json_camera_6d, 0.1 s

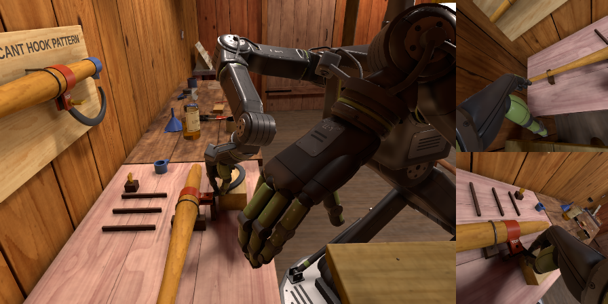R -22 94 749, 0 88 47, -65 -35 67, 2, tips 16 35 123, 16 59 125, 7 45 63, -10 43 57, -22 41 52. L 78 91 347, 5 90 44, 95 -18 26, 96, tips 15 12 123, 21 -106 124, 4 -106 125, -13 -107 122, -28 -104 102. Base. Camera 1232, -5 -90 -43
{"right": {"position": [-0.022, 0.094, 0.749], "rotation": [-0.761, 0.307, -0.571, -0.648, -0.354, 0.674], "gripper": 0.002, "thumb": [0.016, 0.035, 0.123], "index": [0.016, 0.059, 0.125], "middle": [0.007, 0.045, 0.063], "ring": [-0.010, 0.043, 0.057], "little": [-0.022, 0.041, 0.052]}, "left": {"position": [0.078, 0.091, 0.347], "rotation": [-0.311, -0.401, 0.862, 0.949, -0.176, 0.260], "gripper": 0.096, "thumb": [0.015, 0.012, 0.123], "index": [0.021, -0.106, 0.124], "middle": [0.004, -0.106, 0.125], "ring": [-0.013, -0.107, 0.122], "little": [-0.028, -0.104, 0.102]}, "base": [0.000, 0.000, 0.000]}

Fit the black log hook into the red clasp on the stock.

{"right": {"position": [-0.022, 0.096, 0.747], "rotation": [-0.689, 0.339, -0.640, -0.724, -0.313, 0.615], "gripper": 0.000, "thumb": [0.016, 0.041, 0.122], "index": [0.017, 0.051, 0.123], "middle": [0.007, 0.045, 0.064], "ring": [-0.010, 0.042, 0.057], "little": [-0.021, 0.041, 0.052]}, "left": {"position": [0.078, 0.091, 0.347], "rotation": [-0.310, -0.402, 0.861, 0.949, -0.177, 0.260], "gripper": 0.096, "thumb": [0.015, 0.012, 0.123], "index": [0.021, -0.106, 0.124], "middle": [0.004, -0.106, 0.125], "ring": [-0.013, -0.107, 0.122], "little": [-0.028, -0.104, 0.102]}, "base": [0.000, 0.000, 0.000]}
